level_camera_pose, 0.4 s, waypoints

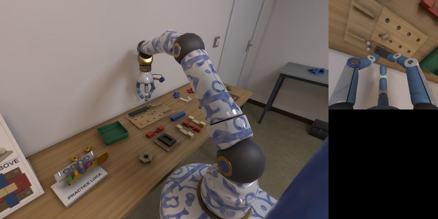R -78 427 791, 1 100 -2, -76 0 -65, 23, tips 0 -19 147, 17 10 147, -17 9 147. Base. Camera 529, 3 54 84, 100 -5 0
R480607448501600498424500435023t500500500i500500500m500500500 B500500500

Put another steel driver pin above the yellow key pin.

R485616459500600499426500433023t500501500i500500499m500499500
